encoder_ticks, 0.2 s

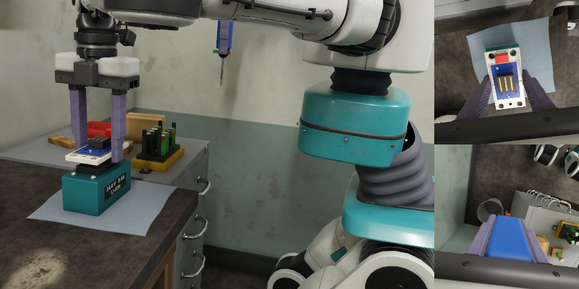R joints 112 52 -90 98 -74 105 -146, 448 -272 258, 0 0 -100, -25 97 0, 42. L joints 95 64 -95 109 -88 89 -36, 432 315 102, 0 0 -100, -99 -17 0, 57. Torso joints 270. Base. Camera -1 836 329, 36 -89 -29, -92 -40 7
3323,2642,1027,3163,1209,3245,384,42,3132,2775,964,3283,1047,3057,1642,57,270,0,0,2048

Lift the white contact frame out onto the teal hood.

3324,2641,1028,3162,1210,3247,384,32,3120,2777,959,3280,1037,3044,1655,51,270,0,0,2048
